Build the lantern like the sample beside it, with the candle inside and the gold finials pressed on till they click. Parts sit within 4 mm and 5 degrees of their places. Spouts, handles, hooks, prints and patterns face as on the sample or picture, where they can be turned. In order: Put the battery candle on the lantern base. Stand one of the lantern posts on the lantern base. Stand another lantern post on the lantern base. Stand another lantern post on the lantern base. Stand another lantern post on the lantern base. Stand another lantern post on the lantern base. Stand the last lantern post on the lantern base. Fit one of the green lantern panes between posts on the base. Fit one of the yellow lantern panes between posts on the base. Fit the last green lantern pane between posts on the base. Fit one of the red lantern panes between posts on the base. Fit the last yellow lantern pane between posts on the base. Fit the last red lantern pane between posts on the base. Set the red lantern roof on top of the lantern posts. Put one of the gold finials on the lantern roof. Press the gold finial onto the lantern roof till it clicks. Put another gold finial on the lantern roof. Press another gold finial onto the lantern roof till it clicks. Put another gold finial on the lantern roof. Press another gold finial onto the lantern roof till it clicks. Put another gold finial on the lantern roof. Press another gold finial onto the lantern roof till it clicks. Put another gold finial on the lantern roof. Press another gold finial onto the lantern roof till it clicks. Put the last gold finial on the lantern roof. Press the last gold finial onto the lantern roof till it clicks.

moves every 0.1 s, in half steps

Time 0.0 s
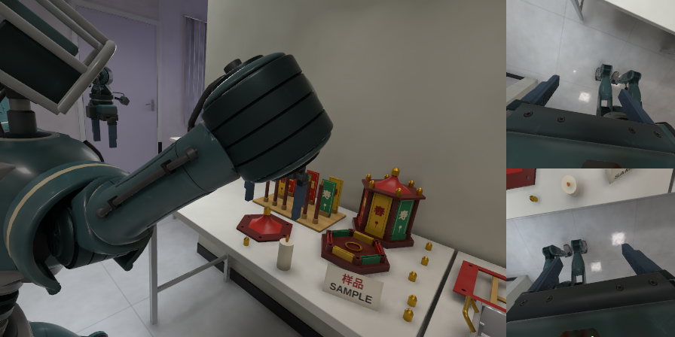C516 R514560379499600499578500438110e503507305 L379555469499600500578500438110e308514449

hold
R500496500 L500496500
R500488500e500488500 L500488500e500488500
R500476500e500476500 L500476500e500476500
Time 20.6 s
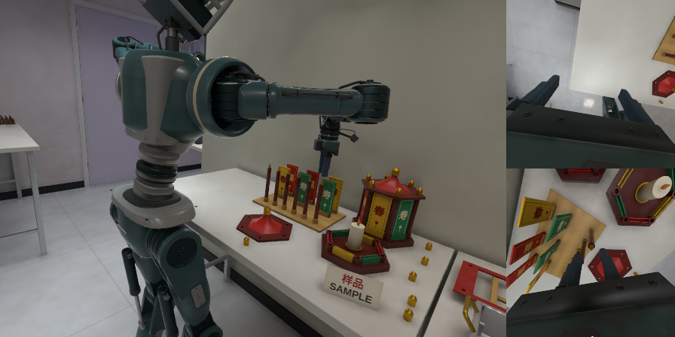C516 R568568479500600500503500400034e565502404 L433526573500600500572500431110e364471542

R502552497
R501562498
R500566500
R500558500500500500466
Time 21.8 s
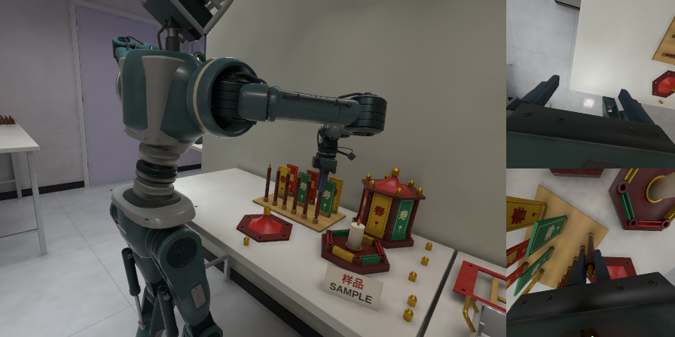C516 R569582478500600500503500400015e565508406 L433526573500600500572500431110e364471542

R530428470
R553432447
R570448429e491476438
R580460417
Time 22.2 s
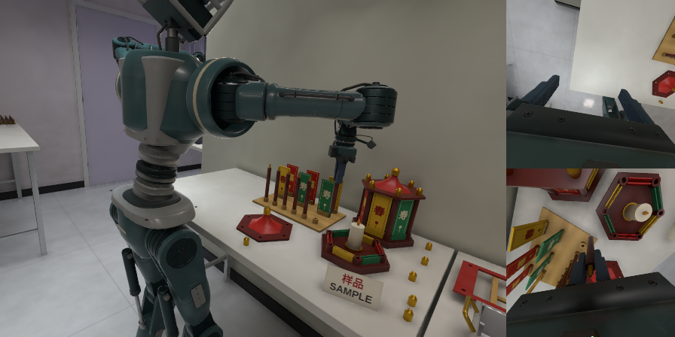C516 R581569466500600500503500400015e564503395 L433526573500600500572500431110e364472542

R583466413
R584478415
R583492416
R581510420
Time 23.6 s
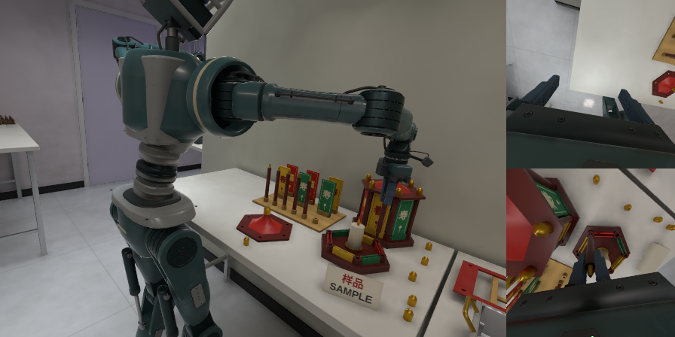C516 R609575440500600499502499400015e562505383 L433526573500600500572500431110e364471542

R503512499
R503524499
R503530499
R503532499
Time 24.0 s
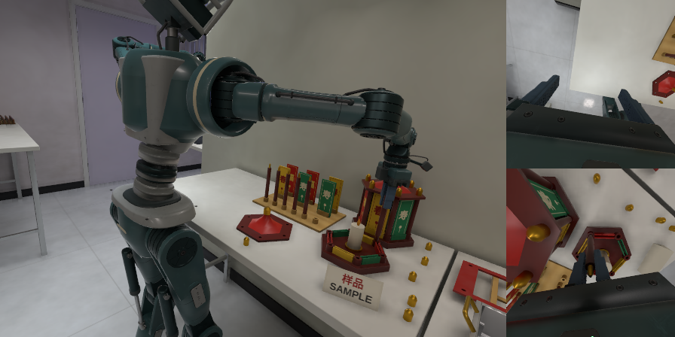C516 R609579440500600499502499400015e562507384 L433526573500600500572500431110e364471542

R500532500
R498534499
R498534499
R499530497
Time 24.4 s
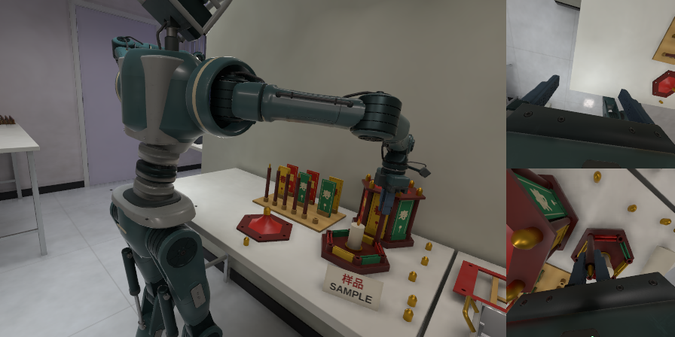C516 R609583440500600499502499400015e562508385 L433526573500600500572500431110e364471542

hold
hold
hold
R498514499
R498504499499498502519
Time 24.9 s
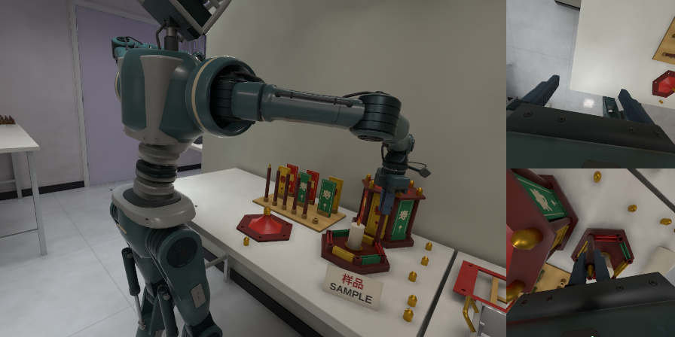C516 R609583440500600499502499400015e562508385 L433526573500600500572500431110e364471542

R498502499
R500500500502500501500
hold
hold
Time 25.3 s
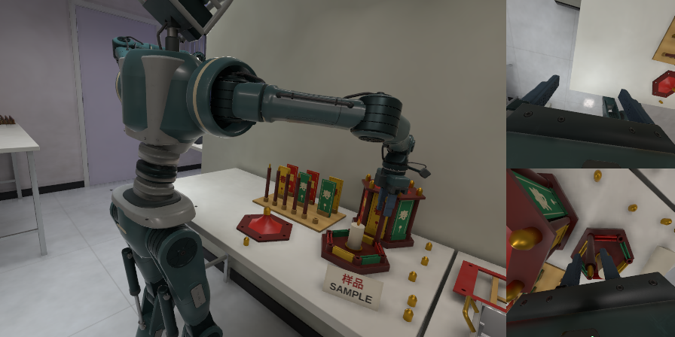C516 R609583440500600499502499400034e562508385 L433526573500600500572500431110e364471542

hold
R500480500
R500456500
R500432500
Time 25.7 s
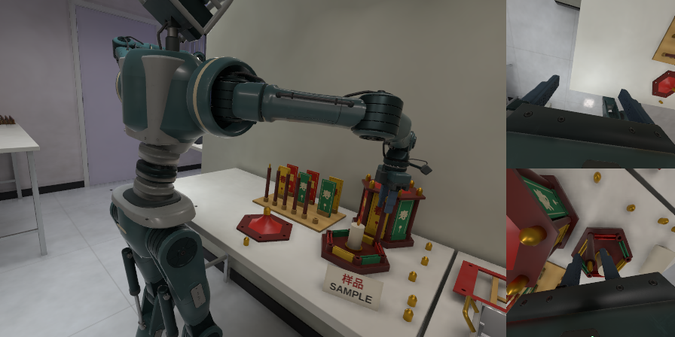C516 R609579440500600500502500400034e562507384 L433526573500600500572500431110e364471542

R495420504
R469428528
R439446558
R417464579e505480521
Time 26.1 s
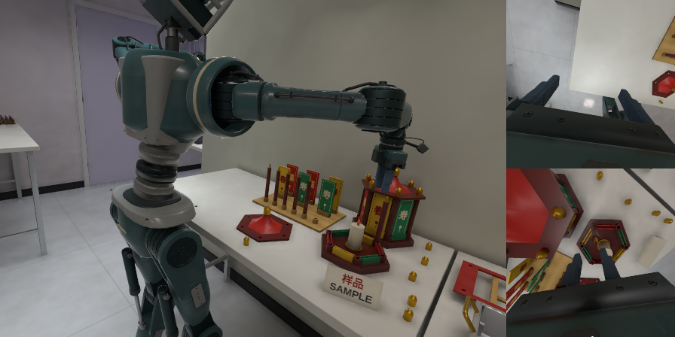C516 R603565445500600500502500400034e562503383 L433526573500600500572500431110e364471542

R409472588
R405476590
R405480590
R407484591502498501500
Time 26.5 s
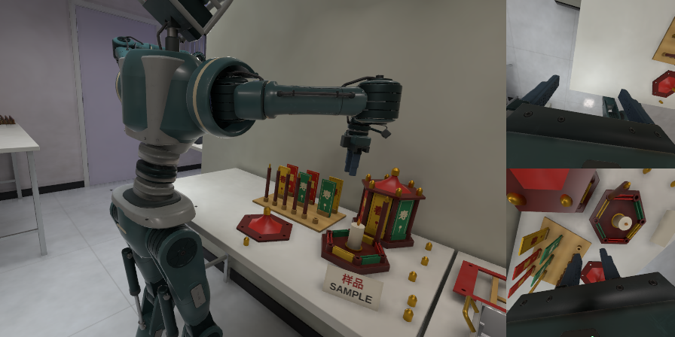C516 R583559464500600499502499400034e564500391 L433526573500600500572500431110e364471542

R406492593e510486572
R408506593
R417520584
R438538559
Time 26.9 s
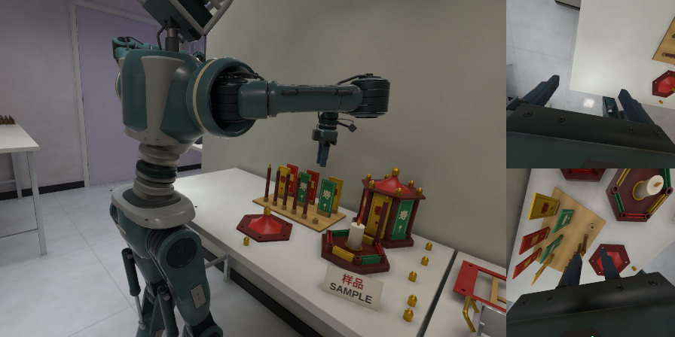C516 R564560482500600500503500400034e565499407 L433526573500600500572500431110e364471542

R465546534
R485538514
R497524505
R502510501
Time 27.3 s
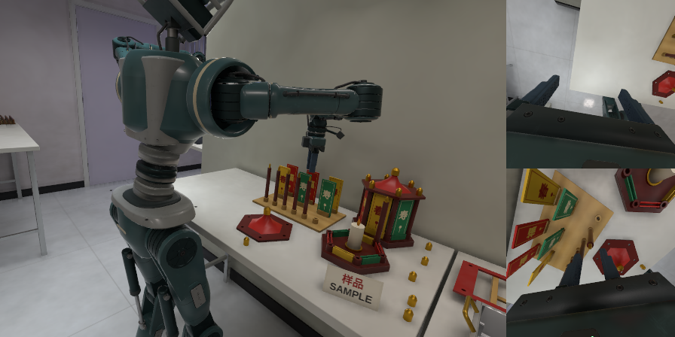C516 R559567487500600500503500400034e565502413 L433526573500600500572500431110e364471542

hold
hold
hold
hold
R501514498
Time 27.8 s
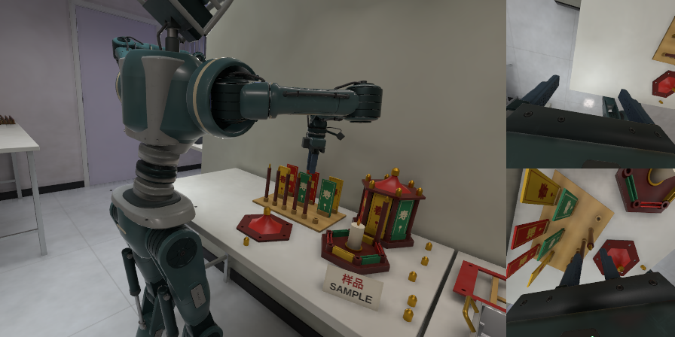C516 R559568487500600500503500400034e565502413 L433526573500600500572500431110e364471542

R503532499
R503552499
R502562501
R501564498
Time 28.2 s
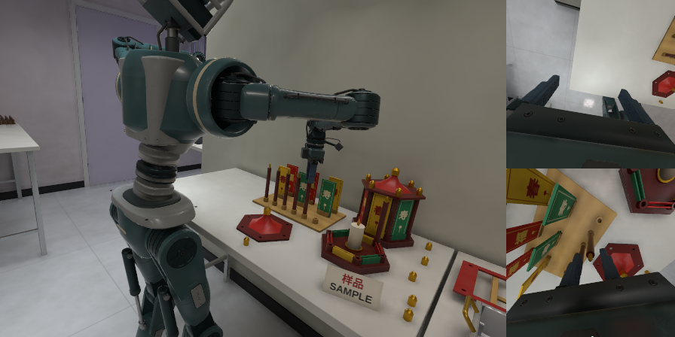C516 R559579487500600500503500400034e565506414 L433526573500600500572500431110e364471542

R501558498500500500466e499516512
R500540500e499510509
R501522503
R500510500
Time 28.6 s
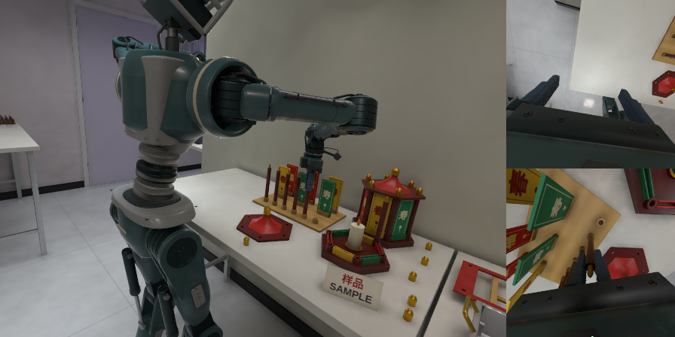C516 R559586487500600500503500400016e565509415 L433526573500600500572500431110e364471542

hold
hold
R500504500
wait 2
R500486500
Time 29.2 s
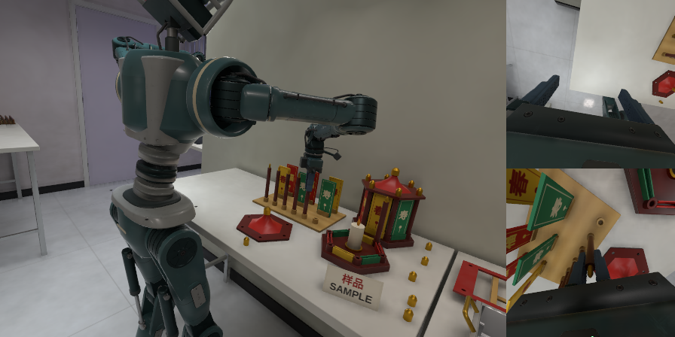C516 R559586487500600500503500400015e565509415 L433526573500600500572500431110e364471542

R502466497
R512442482
R527430460
R546438435
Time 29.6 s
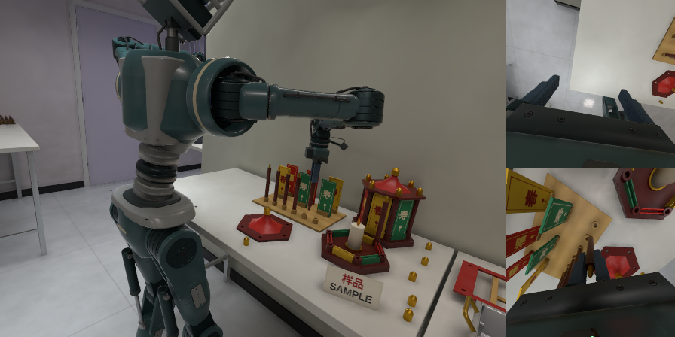C516 R563574481500600500503500400015e565505409 L433526573500600500572500431110e364471542

R562452416
R573464407
R576466406
R577468407
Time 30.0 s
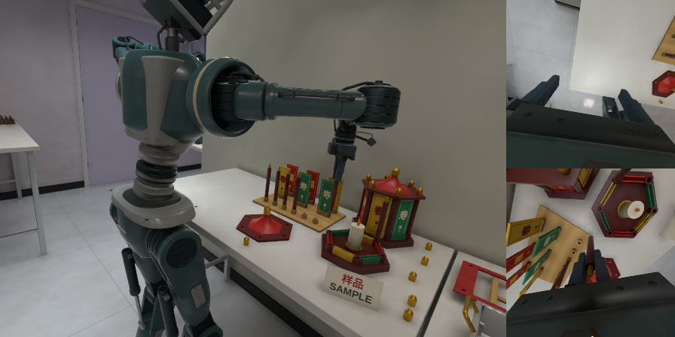C516 R579566462499600500503500400015e564503391 L433526573500600500572500431110e364471542

R577468407e482490437
R574474405498502499500
R569484402
R562498394
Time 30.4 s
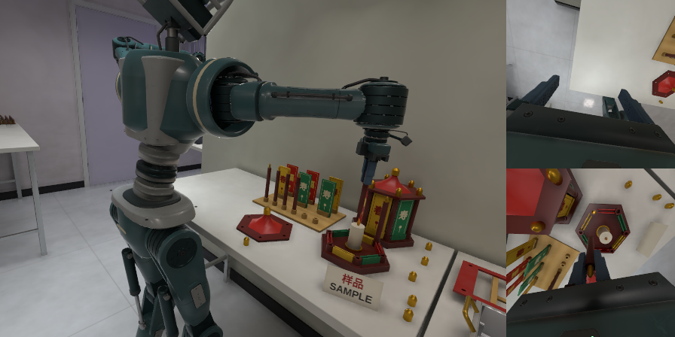C516 R594562442500600500502500400015e560502378 L433526573500600500572500431110e364471542

R551510389
R541528393
R533540404
R520548434
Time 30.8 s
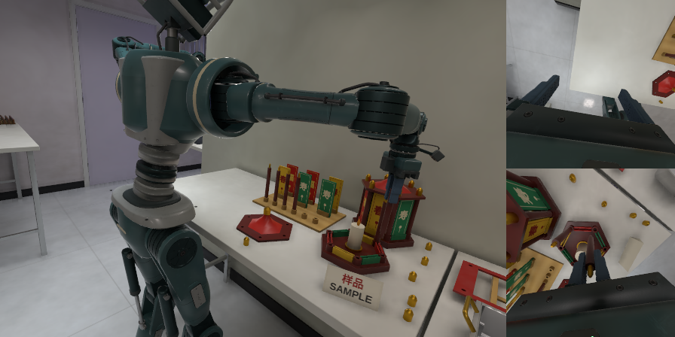C516 R603568421500600500502500400015e554505366 L433526573500600500572500431110e364471542

R510548468
R504536491
R501520498
R499508502
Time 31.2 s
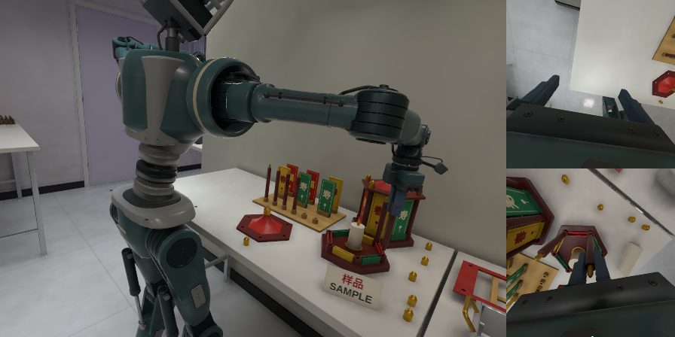C516 R604574419500600500502500400015e553506365 L433526573500600500572500431110e364471542

hold
R500500500
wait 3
R502512501
R502524501
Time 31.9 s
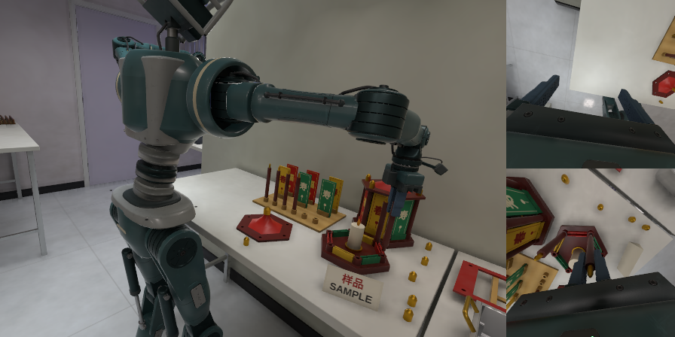C516 R604575419500600500502500400015e553507365 L433526573500600500572500431110e364471542

R502532501
R500532500
R500532500
R498534499
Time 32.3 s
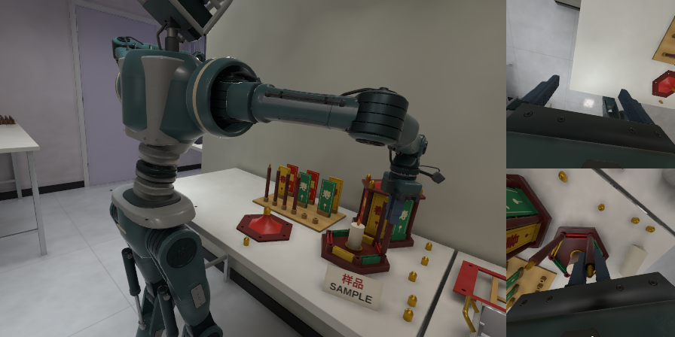C516 R604581419500600499502499400015e554508366 L433526573500600500572500431110e364471542

R498536499
R499530497
R498524499
hold
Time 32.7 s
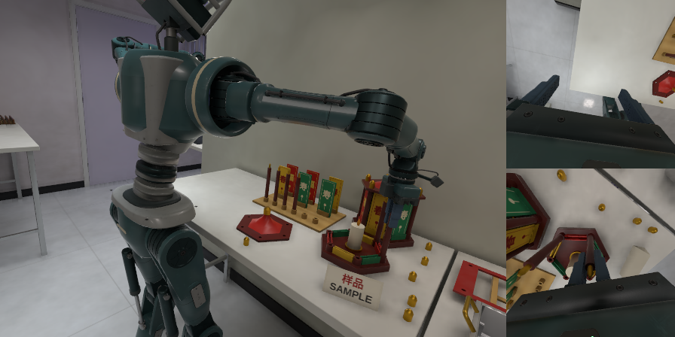C516 R604583419500600499502499400015e554508367 L433526573501600500572500431110e364471542

hold
R498512499
R498504499501500503519
R500502500
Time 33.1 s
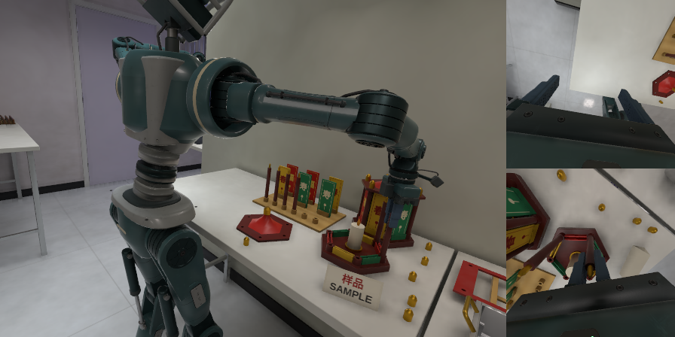C516 R604583419500600499502499400019e554508367 L433526573500600500572500431110e364472542

hold
hold
hold
hold
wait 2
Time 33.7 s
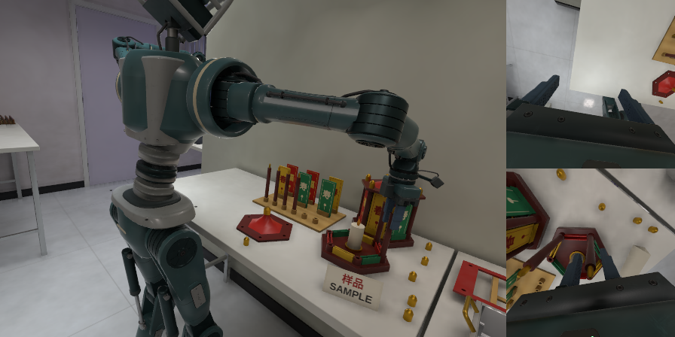C516 R604584419499600500502500400034e554508367 L433526573500600500572500431110e364471542

R500480500
R500458500
R500434500
R495422504
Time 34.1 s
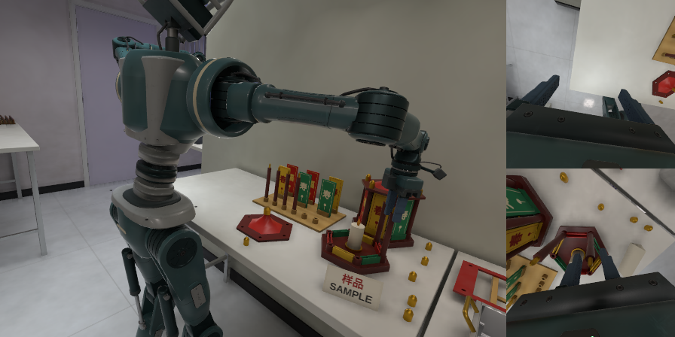C516 R604576419499600500502500400034e554507365 L433526573500600500572500431110e364471542

R477428530e499484502
R456444562e507484514
R439460589e516484530
R430472600
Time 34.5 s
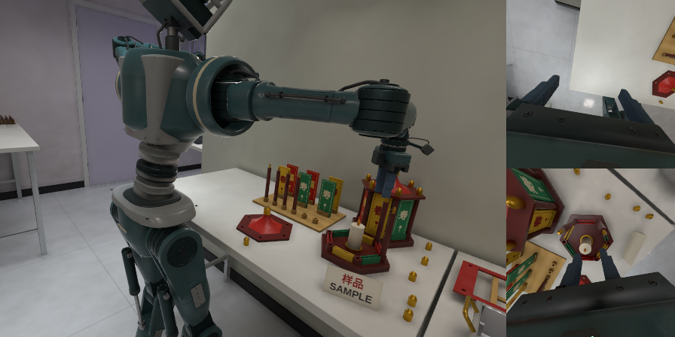C516 R596563430500600500502500400034e555504368 L433526573500600500572500431110e364471542

R427476605
R427478605
R427480608500498500500
R427482608e527478578
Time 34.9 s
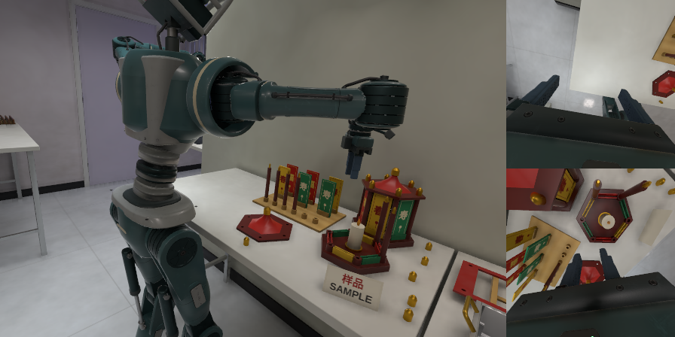C516 R580558452500600499502499400034e560501380 L433526573500600500572500431110e364471542

R427488608
R429492609
R427500608502500501500
R428510606
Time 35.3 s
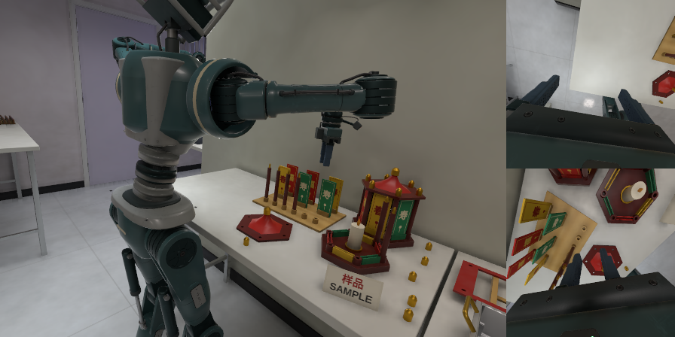C516 R564556475500600499503499400034e564498400 L433526573500600500572500431110e364472542

R432520604
R437530597e496504599
R454540568e494510573
R474546538e496514538
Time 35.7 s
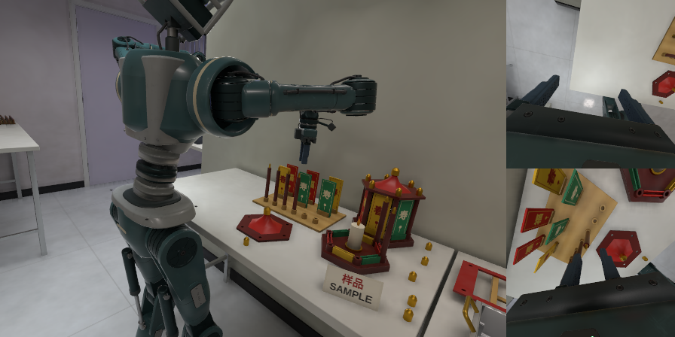C516 R551562494500600499503499400034e564499420 L433526573500600500572500431110e364471542

R491538513
R501522503
R501510498
hold
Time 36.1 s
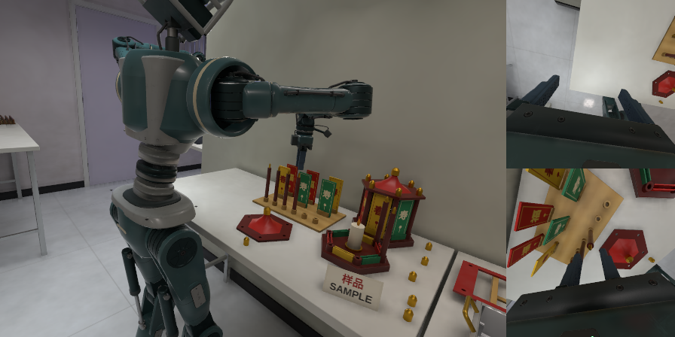C516 R550568495500600500503500400034e563501422 L433526573500600500572500431110e364471542

R500500500
hold
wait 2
R502514501
R503530502
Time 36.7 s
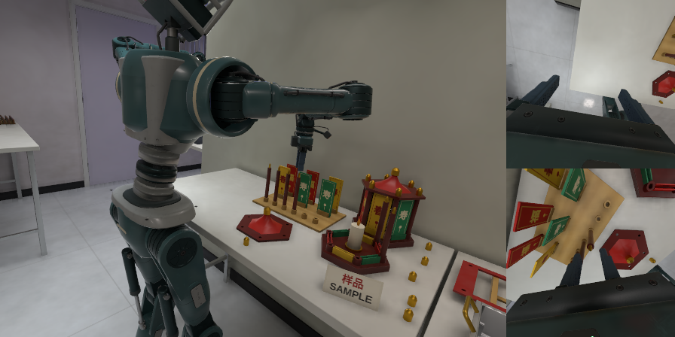C516 R550570496500600500503500400034e563501423 L433526573500600500572500431110e364471542

R503550499
R502562501
R500564500
R502556501500500500466
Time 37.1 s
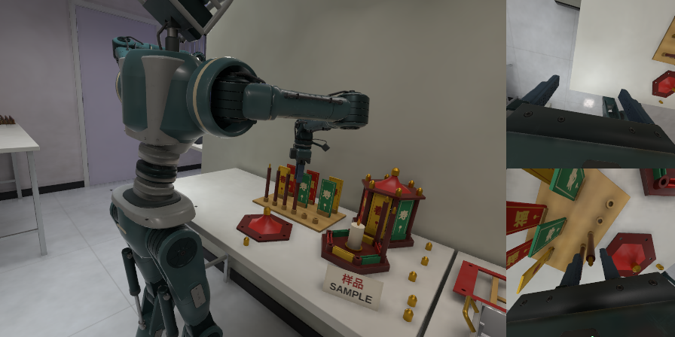C516 R550582496500600500503500400032e563507424 L433526573500600500572500431110e364471542

R502540501
R500524500
hold
hold
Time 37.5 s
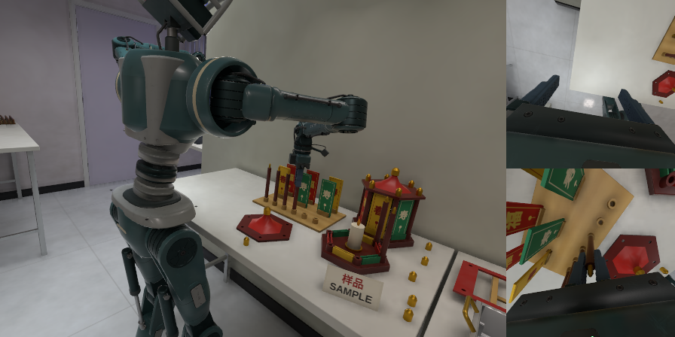C516 R550586496500600499503499400015e563510425 L433526573500600500572500431110e364471542

R500506500
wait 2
R500486500
R502468494
R514450468
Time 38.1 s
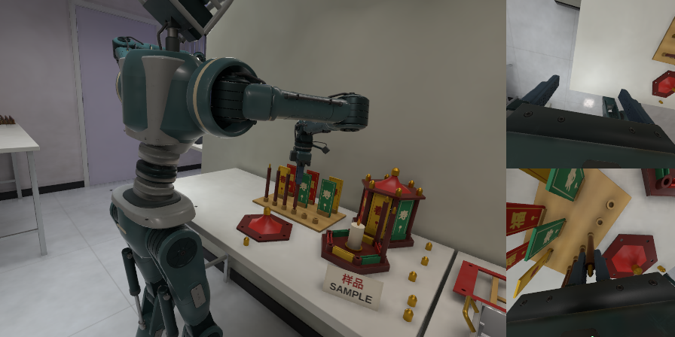C516 R551582495500600500503500400015e563508424 L433526573500600500572500431110e364471542

R524448436
R537454407
R544464392e502476390
R546470386
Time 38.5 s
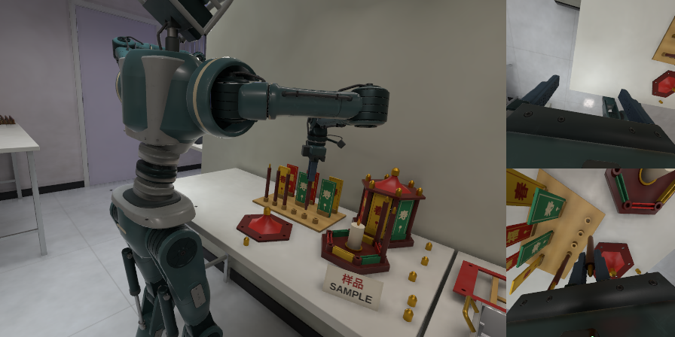C516 R559573475500600500503500400015e565503405 L434526573500600500572500431110e364471542

R545472383
R545474383
R545474383
R544474382
